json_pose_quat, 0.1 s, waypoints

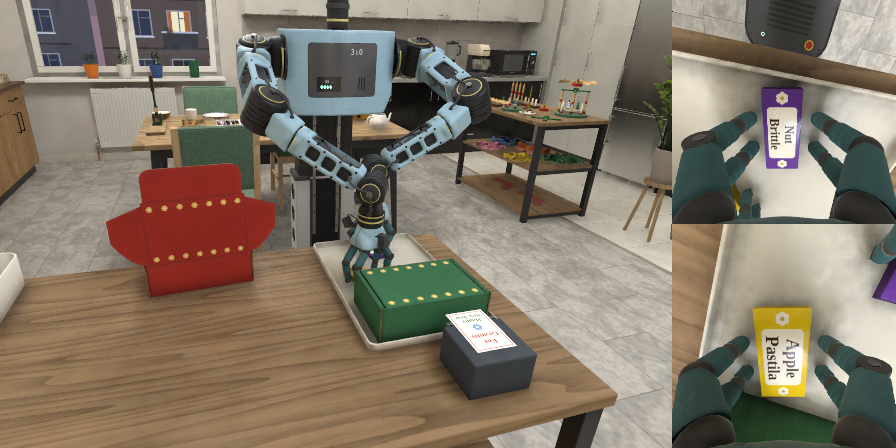R 483 -32 822, 0 -1 -100, -43 90 -1, 71, tips 19 -44 131, 19 43 131, -19 43 131, -19 -43 131. L 336 30 821, 0 0 -100, -20 98 0, 55, tips 19 36 131, 19 -36 131, -19 -36 131, -19 36 131. Base. Camera 1386 -367 1371, -88 25 -40, 26 96 2
{"right": {"position": [0.483, -0.032, 0.822], "rotation": [0.003, 0.223, -0.975, 0.006], "gripper": 0.071, "thumb": [0.019, -0.044, 0.131], "index": [0.019, 0.043, 0.131], "middle": [-0.019, 0.043, 0.131], "ring": [-0.019, -0.043, 0.131]}, "left": {"position": [0.336, 0.030, 0.821], "rotation": [0.002, 0.101, -0.995, 0.000], "gripper": 0.055, "thumb": [0.019, 0.036, 0.131], "index": [0.019, -0.036, 0.131], "middle": [-0.019, -0.036, 0.131], "ring": [-0.019, 0.036, 0.131]}, "base": [0.000, 0.000, 0.000]}

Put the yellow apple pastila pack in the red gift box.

{"right": {"position": [0.483, -0.032, 0.818], "rotation": [0.001, 0.223, -0.975, 0.006], "middle": [-0.019, 0.044, 0.131]}, "left": {"position": [0.336, 0.030, 0.816], "rotation": [0.001, 0.101, -0.995, 0.001], "gripper": 0.056}}
